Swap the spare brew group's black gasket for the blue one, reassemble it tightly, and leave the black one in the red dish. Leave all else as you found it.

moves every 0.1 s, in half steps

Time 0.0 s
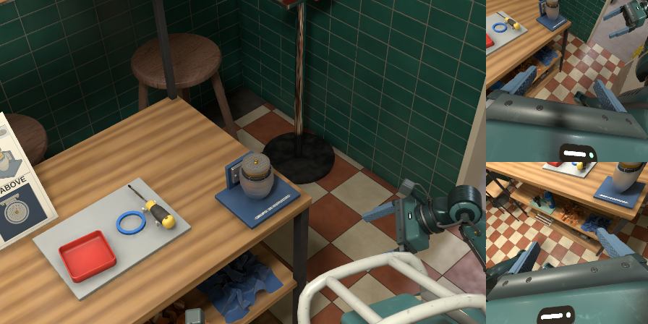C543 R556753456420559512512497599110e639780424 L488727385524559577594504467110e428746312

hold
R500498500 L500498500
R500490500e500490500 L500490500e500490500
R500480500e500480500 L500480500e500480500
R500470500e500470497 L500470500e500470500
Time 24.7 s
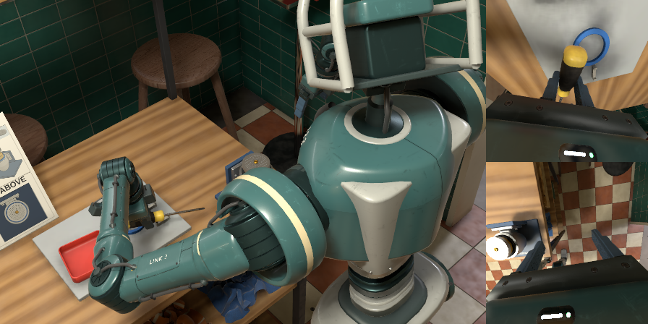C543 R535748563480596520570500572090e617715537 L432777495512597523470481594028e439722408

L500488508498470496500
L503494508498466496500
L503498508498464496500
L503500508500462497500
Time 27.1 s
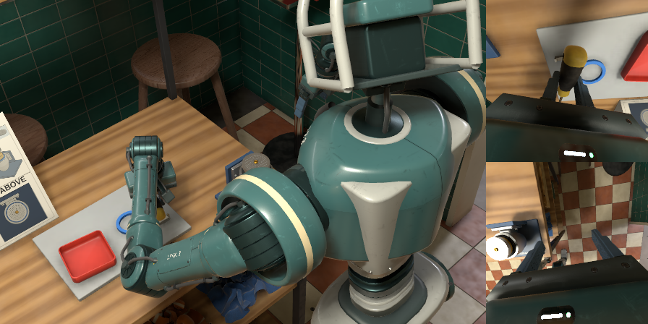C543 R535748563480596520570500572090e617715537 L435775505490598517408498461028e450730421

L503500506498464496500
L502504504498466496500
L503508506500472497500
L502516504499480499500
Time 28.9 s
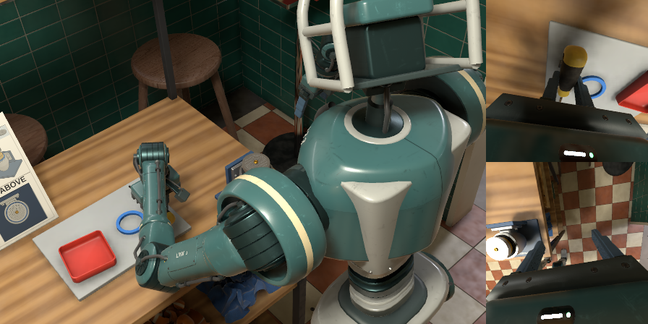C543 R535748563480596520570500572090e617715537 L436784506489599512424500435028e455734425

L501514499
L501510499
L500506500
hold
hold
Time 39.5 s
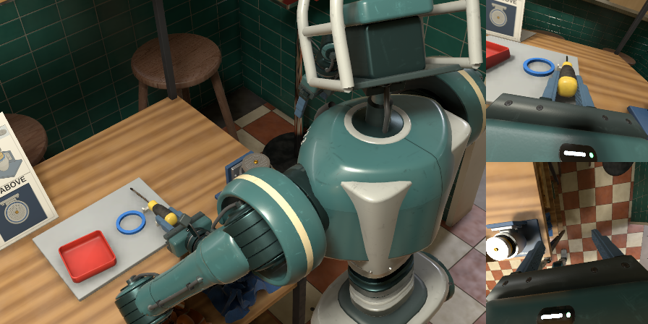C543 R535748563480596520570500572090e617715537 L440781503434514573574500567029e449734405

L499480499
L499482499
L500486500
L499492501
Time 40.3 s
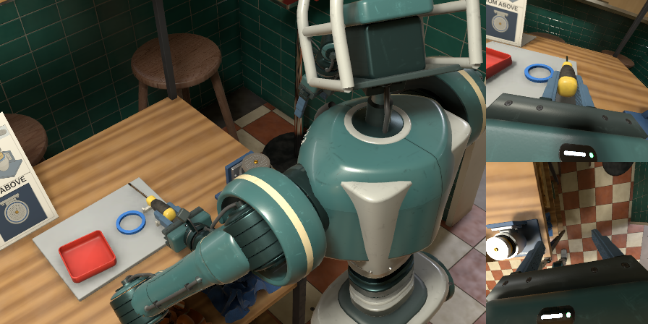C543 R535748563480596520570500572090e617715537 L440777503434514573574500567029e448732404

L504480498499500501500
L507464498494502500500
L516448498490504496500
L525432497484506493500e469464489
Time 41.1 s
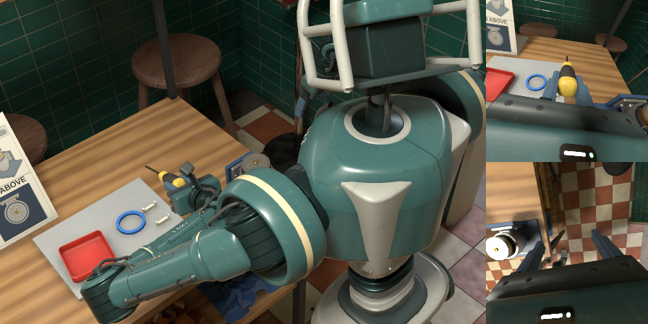C543 R535748563480596520570500572090e617715537 L451751502444538573581508558029e438720401

L537428525471512489500
L537430530471512489500
L539430532473512488500
L542430526473512488500
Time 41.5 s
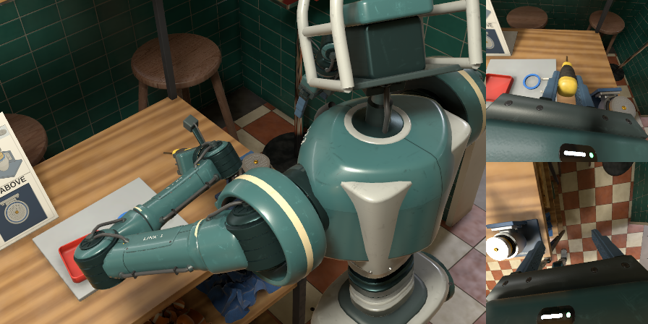C543 R535748563480596520570500572090e617715537 L459735508455558568587512548029e434711413

L543428516470512488500
L545432502470512488500
L547436495473512488500
L548444496473512488500
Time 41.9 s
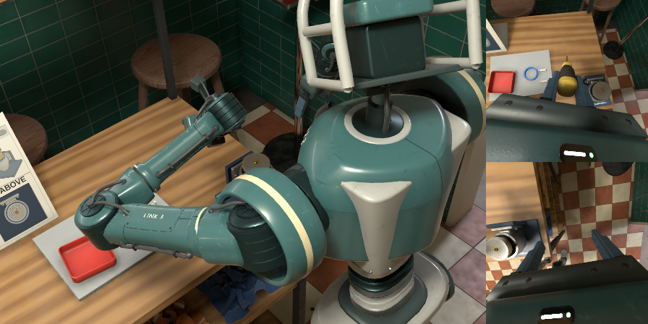C543 R535748563480596520570500572090e617715537 L469721509466575557592513537029e434701427

L547450500470512488500
L545458510470514488500e517450558
L543464519471514489500e518438553
L543470525473512488500e519430549
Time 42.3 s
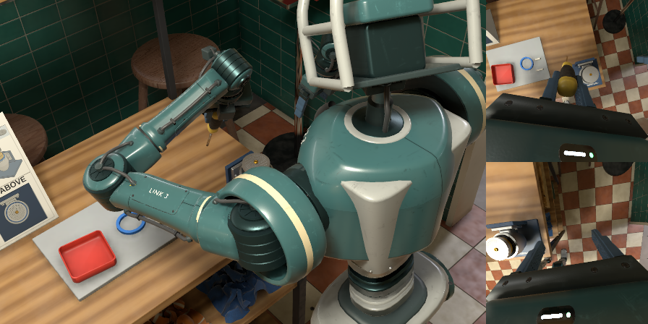C543 R535747563480596520570500572090e617715537 L479712512479589541596512525029e438690439

L543474527471512486500e527424550
L543480530471512489500e532438550
Re503496500 L543484533473512488500e542460551
L543492533473512488500e546472550
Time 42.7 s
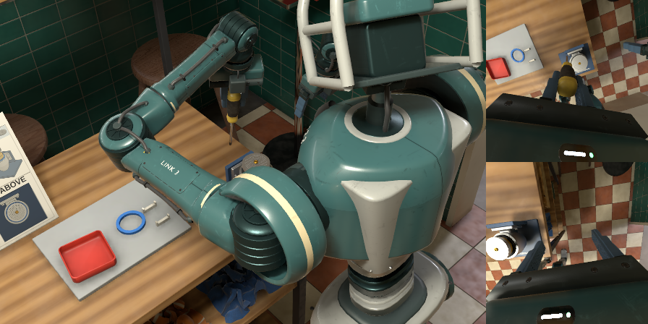C543 R535748563480596520570500572090e617715537 L489708518490597521599507514029e445677451

L543498533473512488500e551470548
L540506530476512491500e550474543
L536514526480510492500
L525520521484506493500
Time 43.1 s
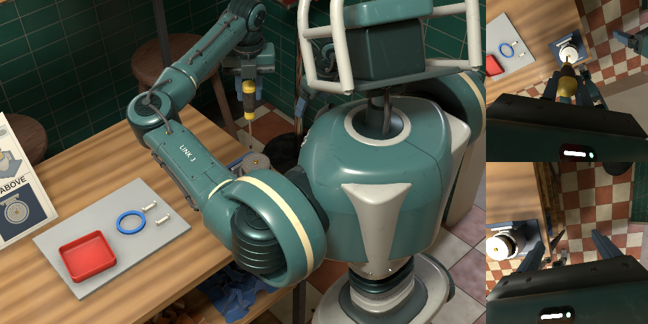C543 R535748563480596520570500572090e617716538 L497710524499600504600501505029e456672460

L514524514490504496500
L507522504
L503514500
L499506499
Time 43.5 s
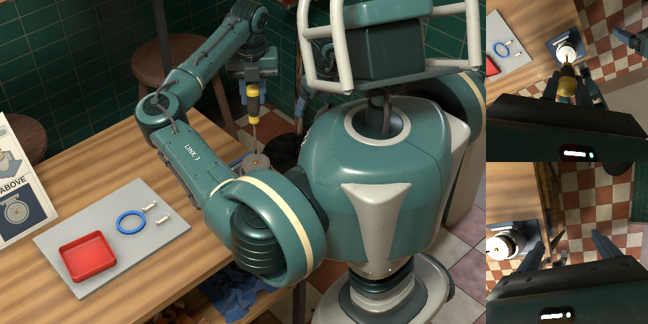C543 R535748563480596520570500572090e617716538 L499714525500600501600500504029e459675463

hold
hold
hold
L500504500499494499500
L500508497499488499500
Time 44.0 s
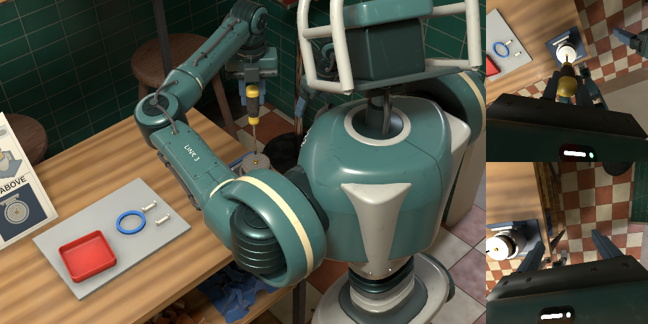C543 R535748563480596520570500572090e617716538 L498714525500600501600500506029e459675463

L501512496500480500500
L500514494501476501500
L498512496500478500500
L500508497500482500500
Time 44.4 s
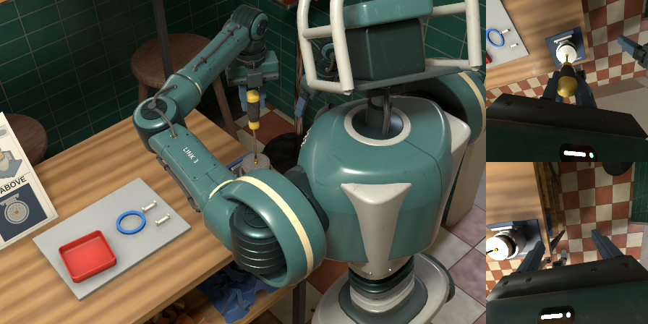C543 R535748563480596520570500572090e617716538 L498717524500600501598500521029e458677462

L501504499500472500500
L500502500500460500500
L500500500500458500500
L500500500500460500500
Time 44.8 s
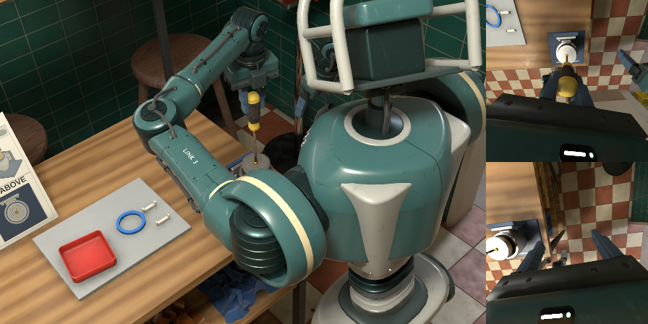C543 R535748563480596520570500572090e617716538 L499718524500600501589500546029e458678462

L500500500500472500500
L500500500500486500500
hold
L500498500
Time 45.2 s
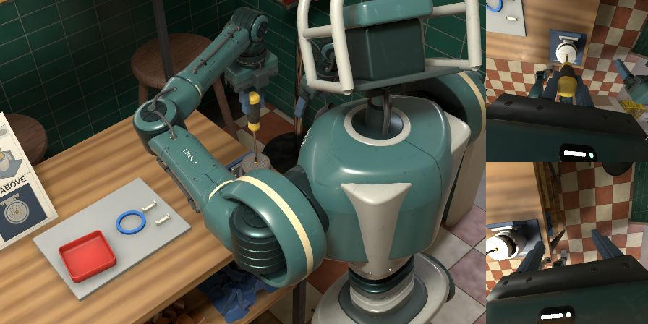C543 R535748563480596520570500572090e617716538 L499718524500600501582500557029e458678462

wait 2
L500502500
L500504500
L500508500
L500510500500494500500
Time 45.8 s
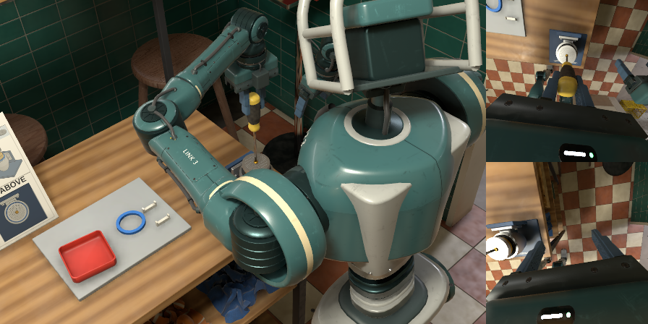C543 R535748563480596520570500572090e617716538 L499719524500600501582500557029e458678462

L500508500500468500500
L500504500500438500500e499496499
L500504500500412500500
L500504500499396501500
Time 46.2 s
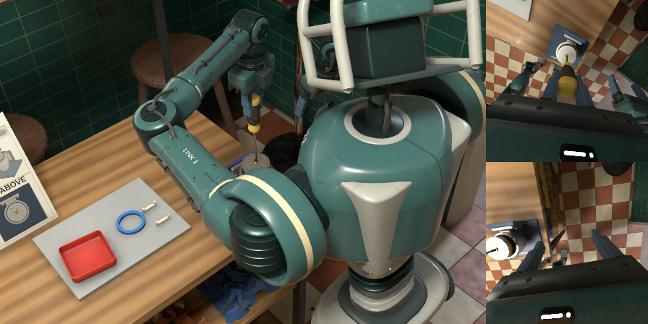C543 R535747563480596520570500572090e617715537 L499719524499600501552500586029e458678462

L500504500499390501500
L500504500500390500500
L500504500500390500500e501504501
L499504501499390501500
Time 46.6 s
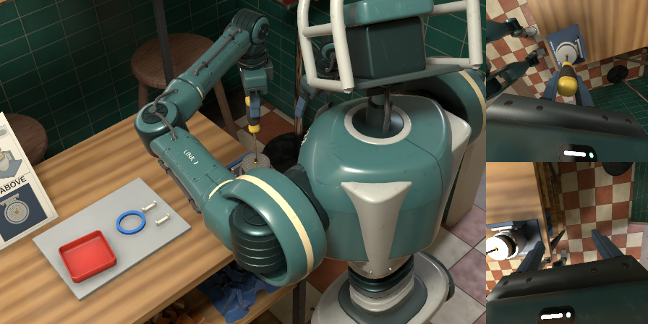C543 R535748563480596520570500572090e617715537 L499719524499600500472499596029e459679462

L499504501499390501500
L500504500500390500500e500506500
L500504500500388500500
L499504501500390500500
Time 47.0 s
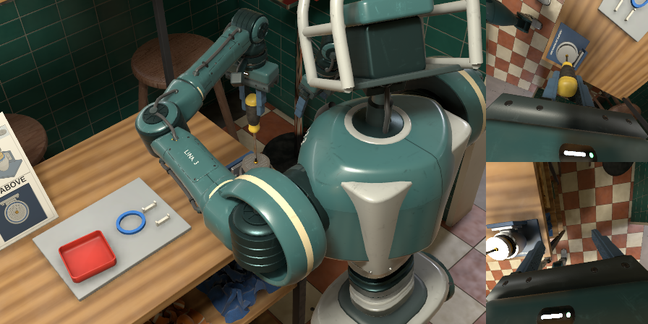C543 R535747563480596520570500572090e617715537 L499719524499600499411500545029e459680463

L499504501499390499500e499506499
L499504501500390500500e497494500
L500504500499390501500e494482497
L500504500500390500500
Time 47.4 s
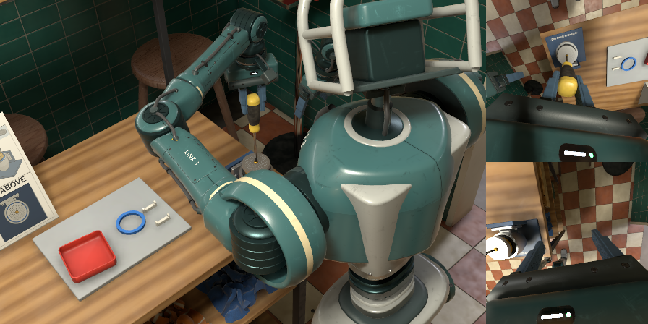C543 R535747563480596520570500572090e617716538 L498719525500600499407500464029e459679462

L500504500500390500500
L500504500500390500500e497500500
L500504500500390500500
L500504500500392500500
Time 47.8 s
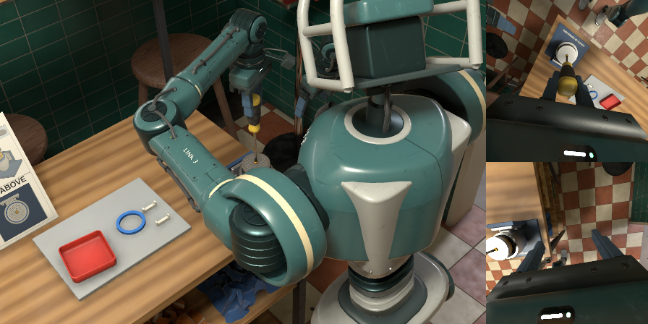C543 R535748563480596520570500572090e617715537 L498719524501600500463500407029e458678462

L499504501499404499500
L499502501499422499500
L500496500500458500500
L501490499500496500500
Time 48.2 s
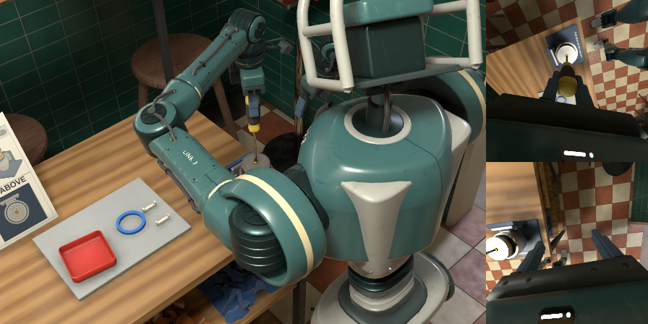C543 R535748563480596520570500572090e617715537 L498719524501600500517500401029e458680462

L500488500500536500500
L500492500500568500500e500490500
L500496500500592500500e500490497
L500500500500604500500
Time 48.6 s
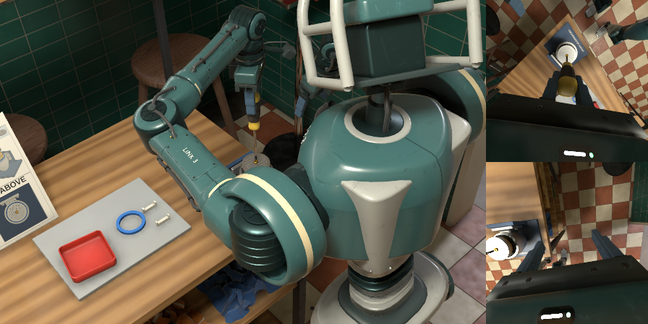C543 R535748563480596520570500572090e617715537 L498717524501600499472500404029e458678462

L500500500501608499500
L501498501501608499500
L500500500500608500500e503494503
L500500500500610500500
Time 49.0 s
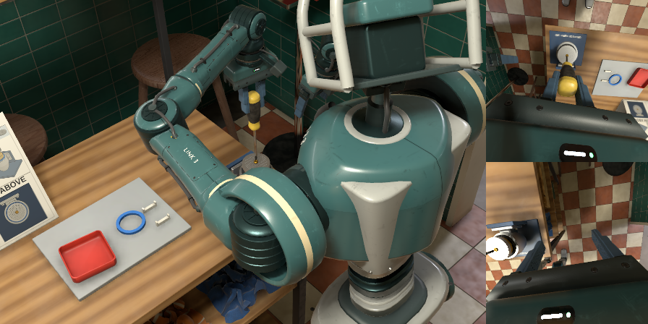C543 R535747563480596520570500572090e617715537 L498717524501600499411500454029e459677462

L500500500500610500500
L501500501500610500500
L501498501500610500500e501494499
L501498499501610499500
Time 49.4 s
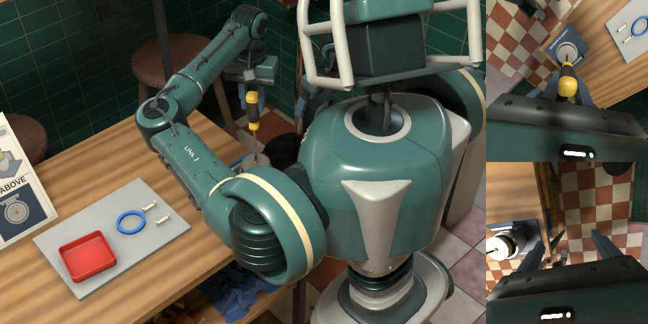C543 R535748563480596520570500572090e617715537 L499718525499600499406500534029e459677463

L499498499501610499500
L500498500500610500500e500492500
L500502500500610500500
L500500500500610500500
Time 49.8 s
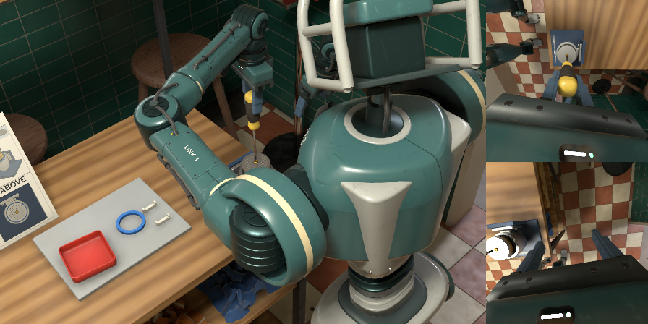C543 R535747563480596520570500572090e617715537 L499717524499600499462500592029e459676462

L500500500501610499500
L500500500501608499500
L501500499500608500500e499498499
L500500500500610500500
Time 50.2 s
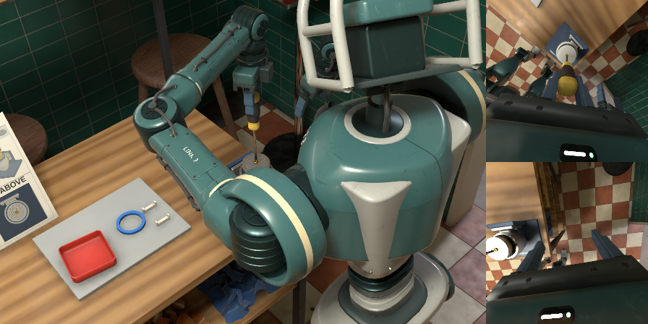C543 R535748563480596520570500572090e617715537 L499717524499600500542500591029e458677462

L500500500501610499500
L499500499501608499500e496496499
Re500502500 L499500499500596500500
L500500500500578500500e500498500
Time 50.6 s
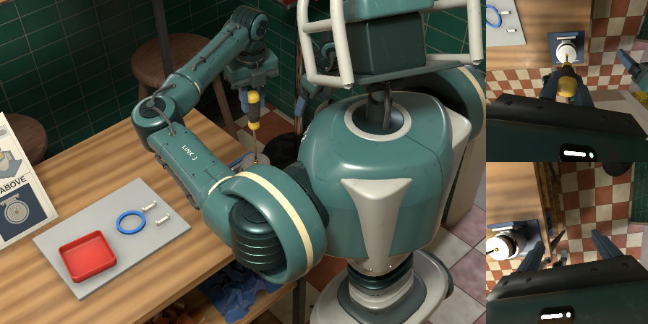C543 R535747563480596520570500572090e617715537 L498717524500600501594500535029e458676462

L500500500500550500500
L500496500501526499500
hold
L500500500500502500500
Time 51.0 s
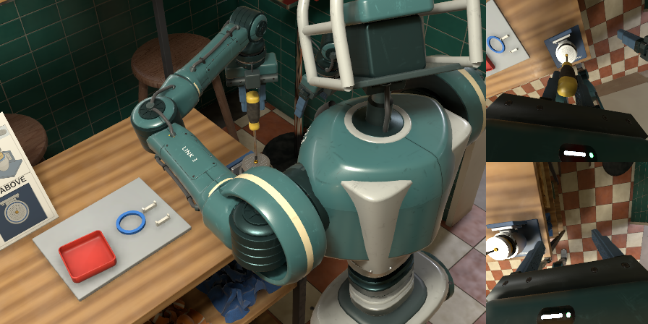C543 R535747563480596520570500572090e617715537 L499717524500600501599499511029e458676461

hold
hold
L500502500
L499504501
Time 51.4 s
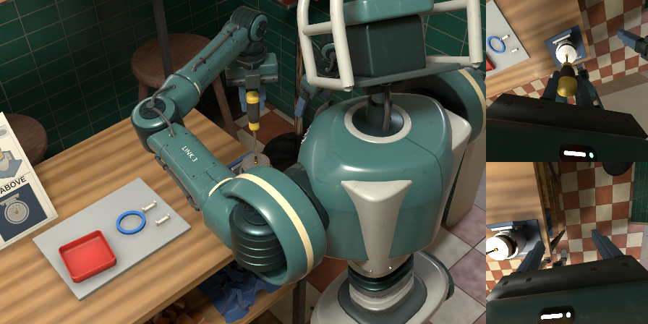C543 R535748563480596520570500572090e617715537 L498718524500600501599500511029e458676462

L499508501
L500512500500494500500
L500508500500464500500
L500504500500428500500
